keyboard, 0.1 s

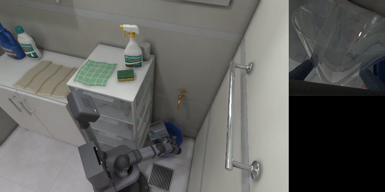R 58 1523 804, -81 -3 59, 14 96 25, 121. Camera 1950, 0 77 64, 100 1 0

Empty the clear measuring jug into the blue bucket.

> d1 r1 w2 j1 x10
